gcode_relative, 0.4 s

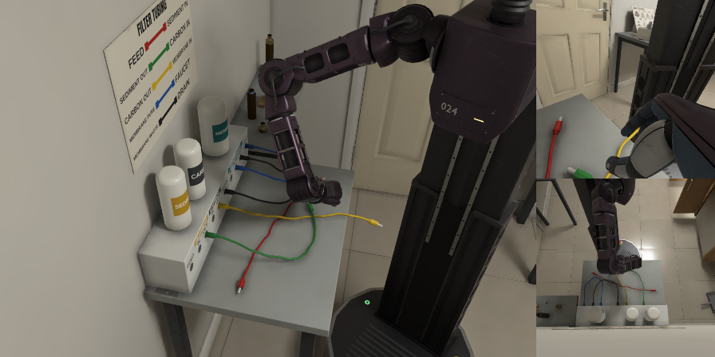R 156 -289 927, -32 -44 -84, -81 58 0, 17, tips 13 19 104, 13 60 105, 5 37 62, -9 33 56, -18 33 50. Base. Camera 984 239 1851, -56 -49 -67, -66 75 0

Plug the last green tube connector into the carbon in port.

G91 G1 X-9.1 Y-30.2 Z-31.5 A-0.2 B-0.1 C-0.2 S0.0
M100 (thumb) 1.8 17.7 -5.2
M100 (index) 2.4 -16.8 -5.4
M100 (ring) 0.1 -0.3 -0.9
